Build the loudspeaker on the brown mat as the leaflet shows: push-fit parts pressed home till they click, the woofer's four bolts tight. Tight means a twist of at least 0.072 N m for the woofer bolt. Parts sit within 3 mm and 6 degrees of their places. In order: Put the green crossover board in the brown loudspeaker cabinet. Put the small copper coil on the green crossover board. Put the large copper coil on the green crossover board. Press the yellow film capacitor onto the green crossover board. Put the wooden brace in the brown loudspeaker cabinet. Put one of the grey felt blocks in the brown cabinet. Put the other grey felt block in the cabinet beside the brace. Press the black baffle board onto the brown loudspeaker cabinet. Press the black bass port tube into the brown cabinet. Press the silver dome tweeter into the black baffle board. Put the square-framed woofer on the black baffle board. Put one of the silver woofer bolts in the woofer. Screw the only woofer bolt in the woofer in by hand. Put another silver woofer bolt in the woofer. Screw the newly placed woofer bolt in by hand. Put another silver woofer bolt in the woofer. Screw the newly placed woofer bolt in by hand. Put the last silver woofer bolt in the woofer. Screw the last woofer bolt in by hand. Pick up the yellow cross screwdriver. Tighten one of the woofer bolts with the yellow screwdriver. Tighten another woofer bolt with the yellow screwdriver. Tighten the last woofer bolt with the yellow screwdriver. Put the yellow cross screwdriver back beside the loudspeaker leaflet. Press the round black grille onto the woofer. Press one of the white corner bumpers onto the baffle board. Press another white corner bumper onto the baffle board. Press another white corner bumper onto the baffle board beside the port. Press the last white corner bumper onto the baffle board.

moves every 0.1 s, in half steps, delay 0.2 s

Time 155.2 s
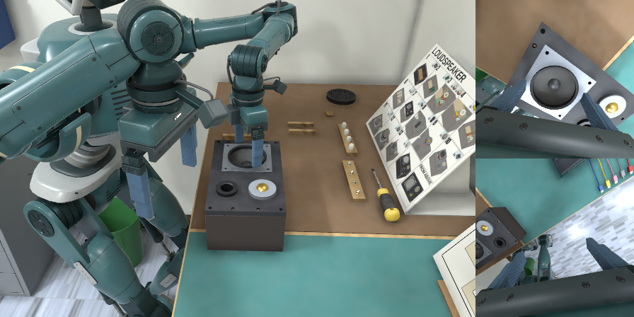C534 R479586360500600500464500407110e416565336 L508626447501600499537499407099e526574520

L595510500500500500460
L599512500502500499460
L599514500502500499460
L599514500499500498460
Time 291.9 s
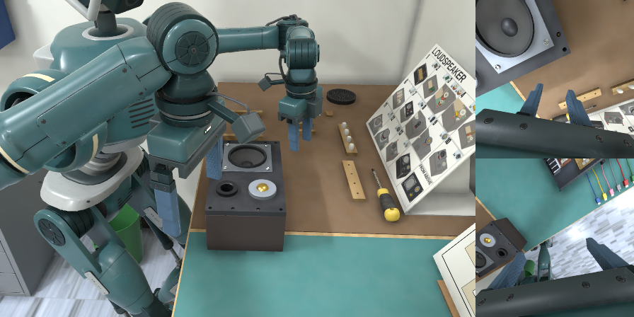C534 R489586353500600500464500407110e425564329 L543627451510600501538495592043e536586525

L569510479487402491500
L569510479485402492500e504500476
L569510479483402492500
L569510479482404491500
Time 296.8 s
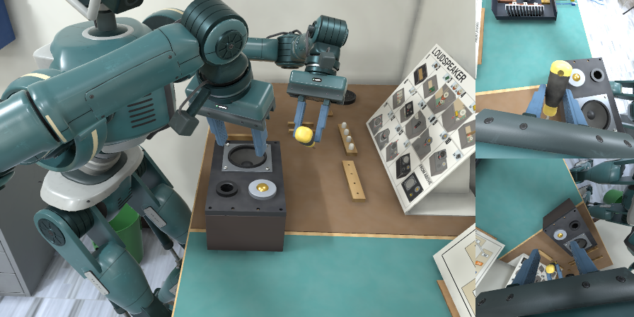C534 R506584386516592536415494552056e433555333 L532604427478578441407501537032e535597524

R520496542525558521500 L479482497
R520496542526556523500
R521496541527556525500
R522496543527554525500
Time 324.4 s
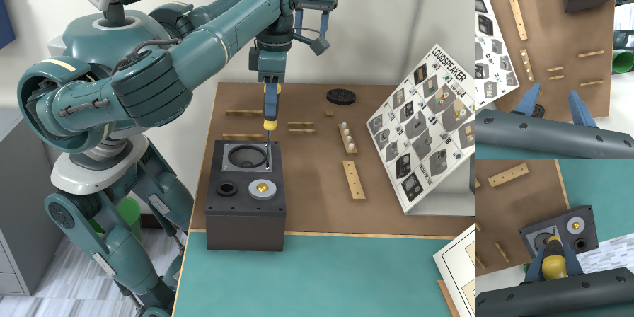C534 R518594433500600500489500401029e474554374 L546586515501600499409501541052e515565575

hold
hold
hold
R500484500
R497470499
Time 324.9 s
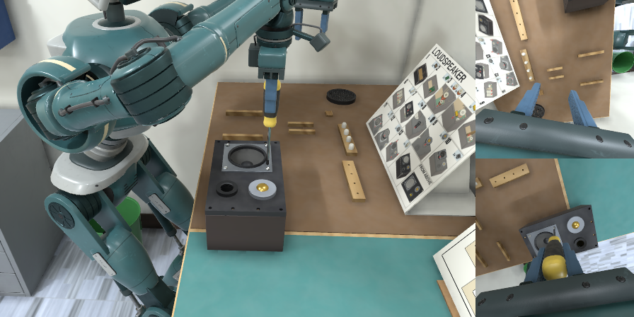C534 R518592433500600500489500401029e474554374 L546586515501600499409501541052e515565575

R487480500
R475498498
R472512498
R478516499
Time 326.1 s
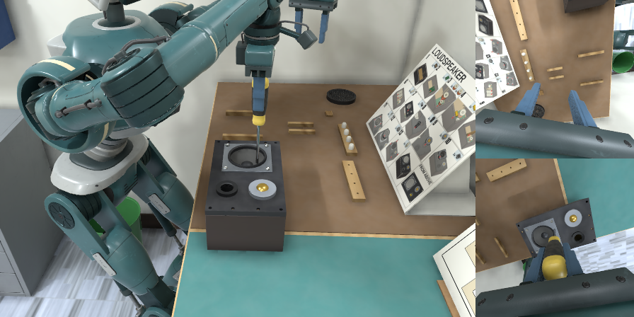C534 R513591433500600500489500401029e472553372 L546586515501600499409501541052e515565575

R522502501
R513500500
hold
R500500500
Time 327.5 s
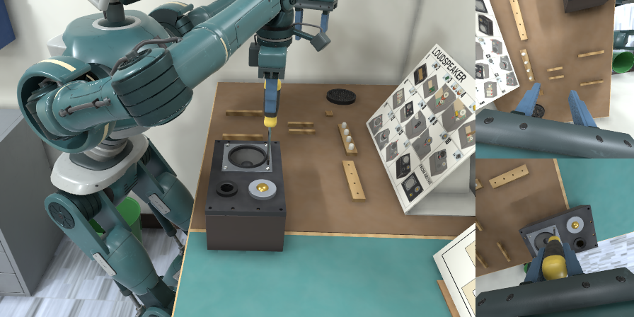C534 R518592433500600500488500401029e474554374 L546586515501600499409501541052e515565575

R500506500
R500506500
R500508500
R500508500
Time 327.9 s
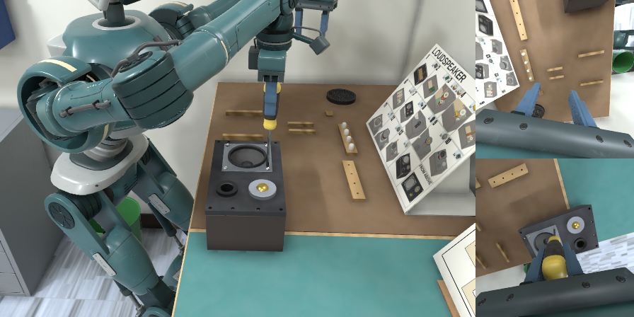C534 R518594433500600500488500401029e474555373 L546586515501600499409501541052e515565575

R500508500
R500500500
hold
hold
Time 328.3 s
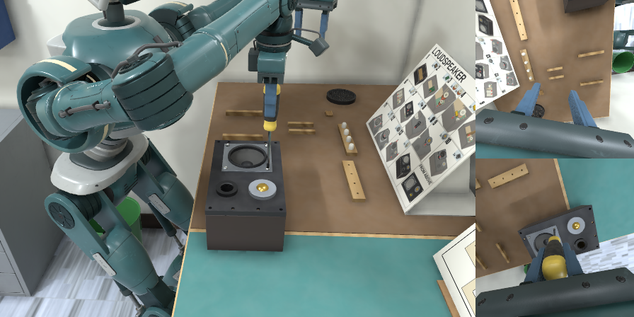C534 R518595433501600500488500401029e474555373 L546586515501600499409501541052e515565575

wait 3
R499498498
R499494498
R500490500
R501490502
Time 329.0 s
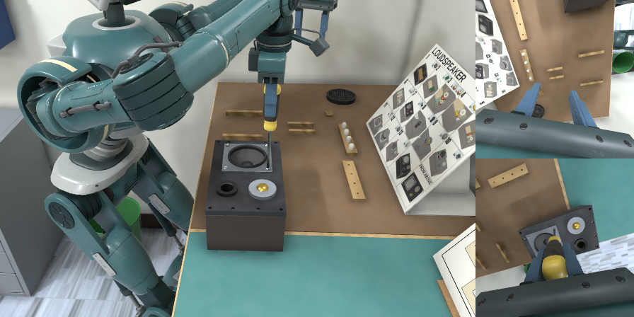C534 R518594433500600500488500401029e474555373 L546586515501600499409501541052e515565575

R500492500
hold
R500498500
hold
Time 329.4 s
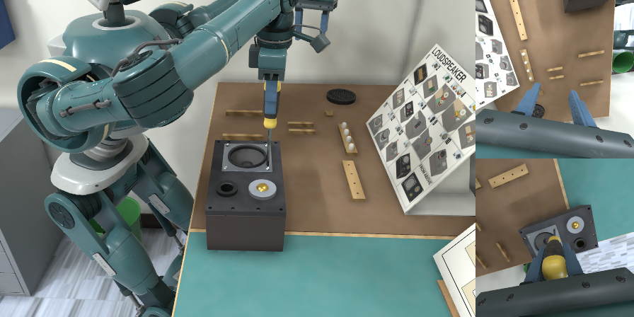C534 R518593433500600500488500401029e474555374 L546586515501600499409501541052e515565575

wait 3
R498502501
hold
R500504500
R500506500
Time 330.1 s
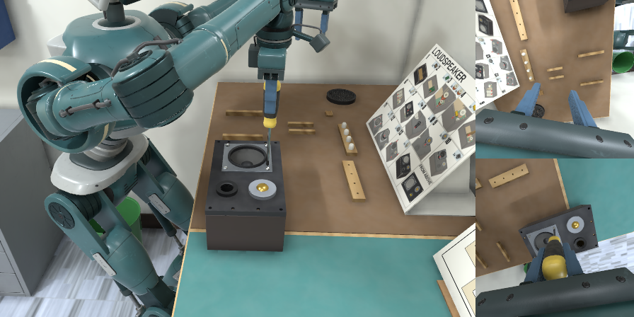C534 R518593433500600500488500401029e474555374 L546586515501600499409501541052e515565575

R499506498
R499506498
R500506500
R500506500
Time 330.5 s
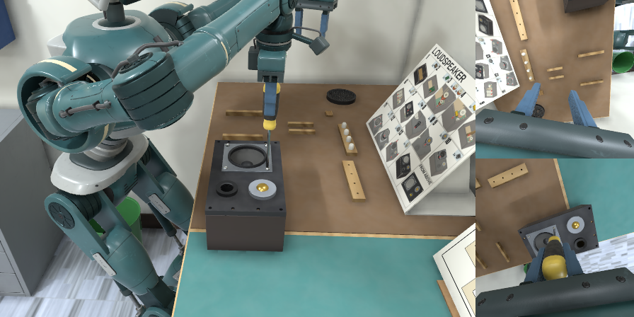C534 R518594433500600500488500401029e474555373 L546586515501600499409501541052e515565575

R500500500500500500500
hold
hold
hold
hold
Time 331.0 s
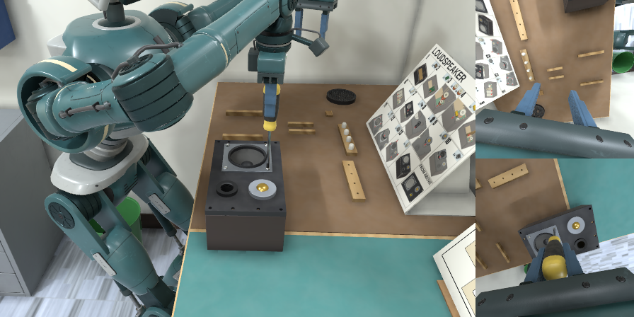C534 R518594433501600500488500401029e474556373 L546586515501600499409501541052e515565575

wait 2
R500500500
R500502500
R500504500
R500506500499506503500
R498506501499544503500
R498506501501586502500
R498506501501606502500
R498506501502608504500e488476503
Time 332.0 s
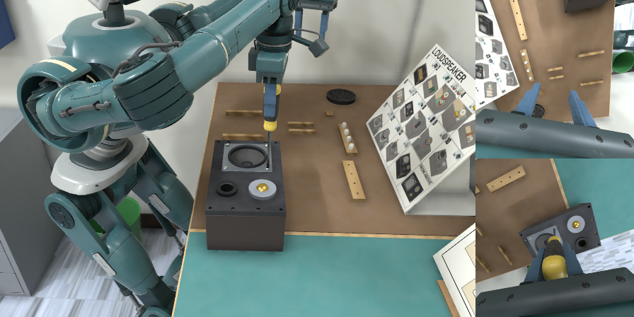C534 R518595433501600500466500406029e474554373 L546586515501600499409501541052e515565575

R499508503502610504500
R499508503501610502500
R499508503501608502500
R499506503502610504500e484472508
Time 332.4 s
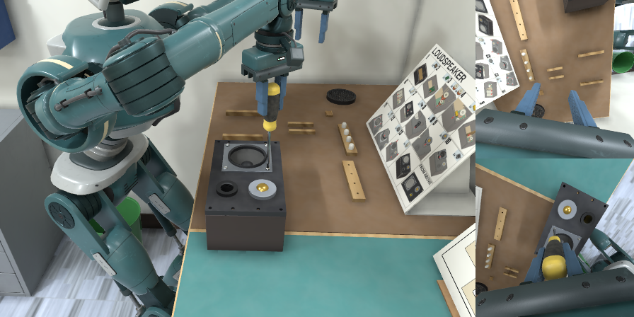C534 R518595433501600500408501460029e471549374 L546586515501600499409501541052e515565575

R500506504502610504500
R500506504501610502500
R501506502501608502500
R501506502503608501500e484472512
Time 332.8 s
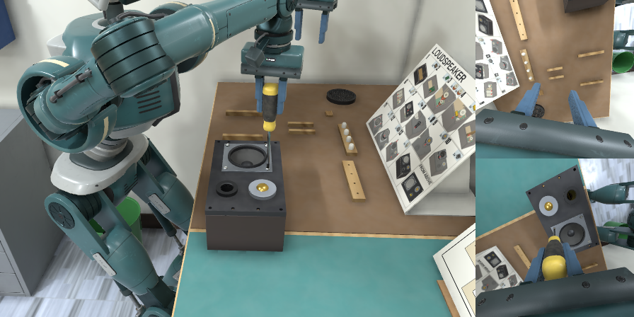C534 R518595434501600500408501539029e468543377 L546586515501600499409501541052e515565575

R501508502503610501500
R501508502501610502500
R501508502502610504500
R503508501502608504500e484470523
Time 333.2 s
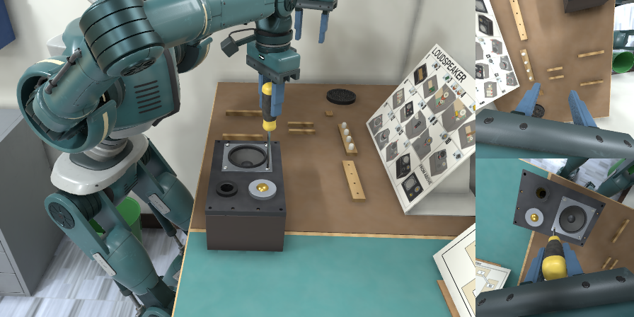C534 R518595434502600500476500597029e464536380 L546586515501600499409501541052e515565575

R501508502501608502500e481468526
R501508502501610502500e482470528
R500510500501610502500
R500510500501610502500
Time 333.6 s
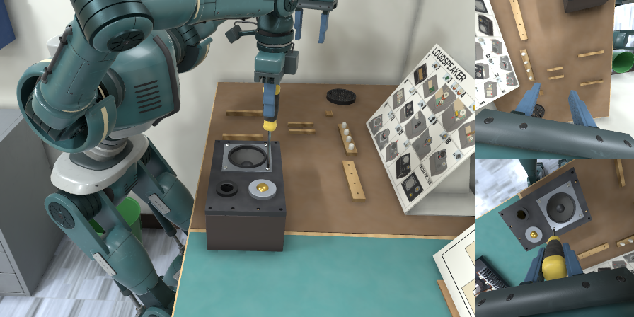C534 R519594433502600499544500590029e461530385 L546586515501600499409501541052e515565575

R500510500501610502500
R500510500501610502500e489480527
R499510498502610504500e494490516
R499510498502602504500e500498504
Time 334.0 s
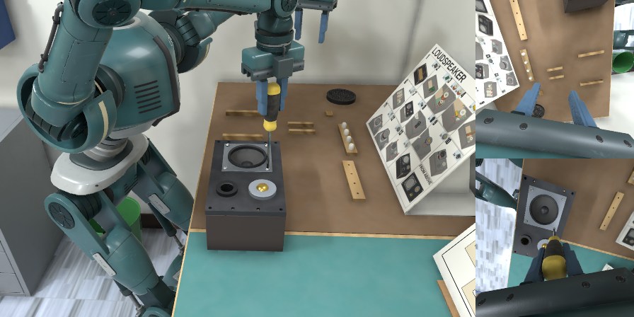C534 R519594433502600499596498529029e457524392 L546586515501600499409501541052e515565575

R499510498501566502500e503500501
R500500500500488500500e500500500
hold
hold
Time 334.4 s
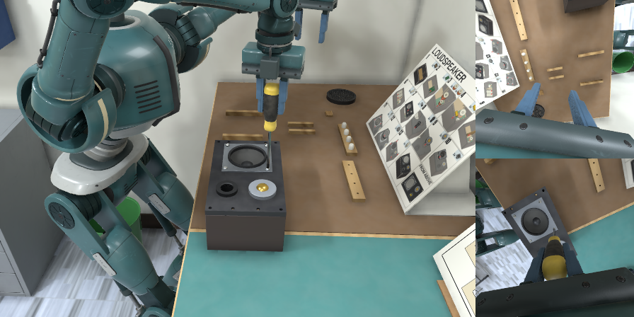C534 R519594433502600500597498475029e456523392 L546586515501600499409501541052e515565575

hold
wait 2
R500496500
R500492500
R500490500
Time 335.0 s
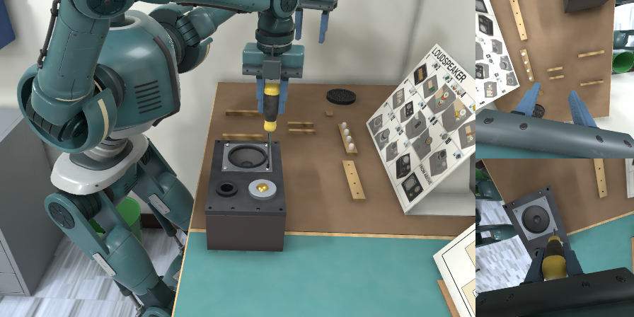C534 R519594433502600500599498487029e456524392 L546586515501600499409501541052e515565575

R502490499
hold
hold
hold
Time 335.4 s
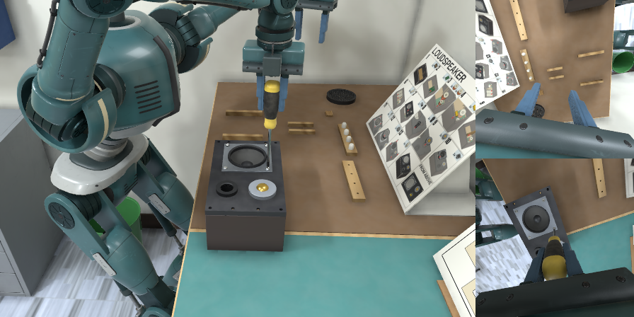C534 R519592433502600500599498487029e456523392 L546586515501600499409501541052e515565575

R498480501500492500500
R496466502500480500500
R491474500500450500500
R487492500500418500500
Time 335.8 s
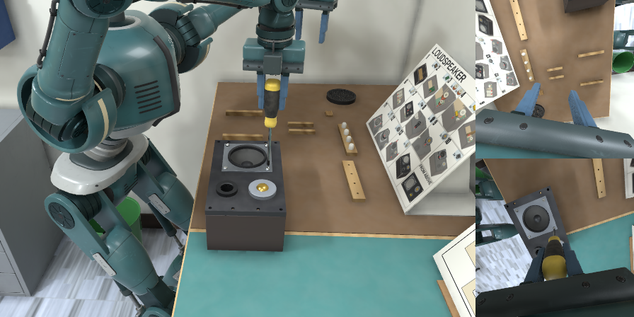C534 R519589433502600500600498491029e455523392 L546586515501600499409501541052e515565575

R484502499500404500500
R484502499499402498500
R485502501499402498500e506520471
R485502501500402500500e508520474
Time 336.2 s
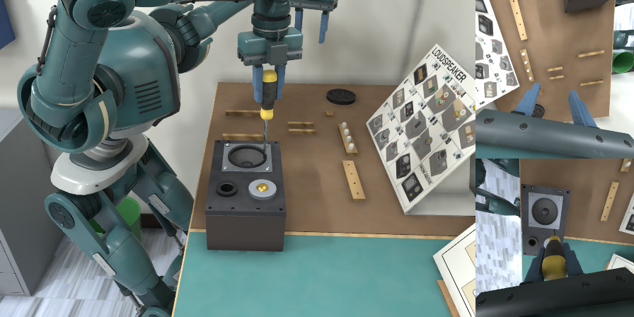C534 R515588433501600500582499557029e457528384 L546586515501600499409501541052e515565575

R482502500500402500500e510524473
R482502500500402500500e510526473
R484502499500400500500e510528475
R485502501500402500500e512526479
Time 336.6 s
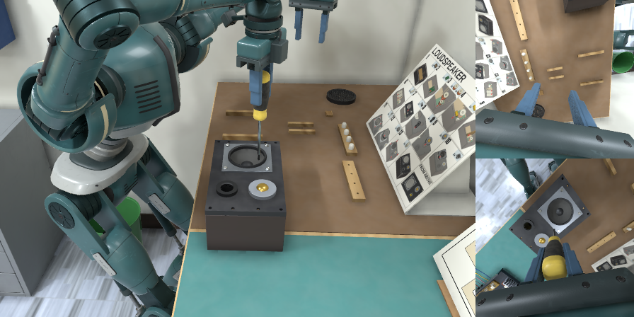C534 R512588433501600500531500595029e459533378 L546586515501600499409501541052e515565575

R485504501500400500500
R484502499500402500500
R484502499500402500500
R483502501499400498500e508524485
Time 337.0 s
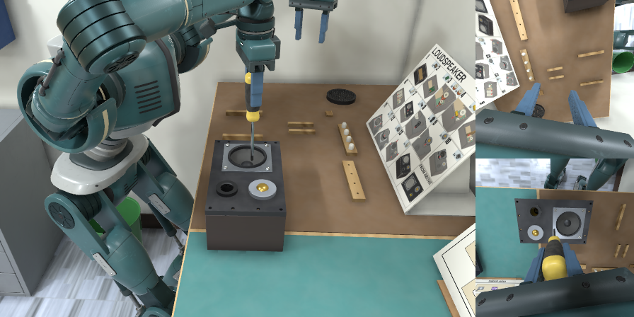C534 R509589433501600500458500591029e462539374 L546586515501600499409501541052e515565575

R483504501500400500500e507522488
R484502499500402500500e511526486
R484502499500402500500e511526486
R485502501500402500500e512526488
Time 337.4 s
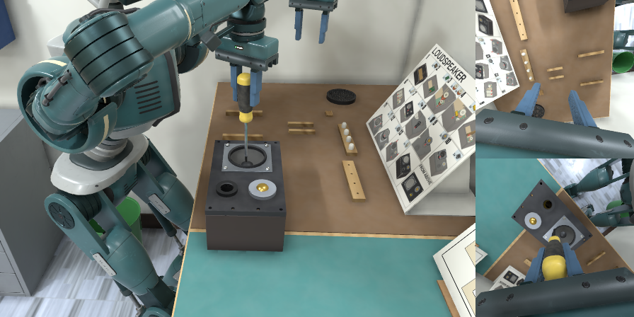C534 R505590433500600500404500529029e464545370 L546586515501600499409501541052e515565575

R485502501500402500500e513528490
R484502499500400500500e511526490
R484502499500402500500e512526492
R483502501500402500500e513526494
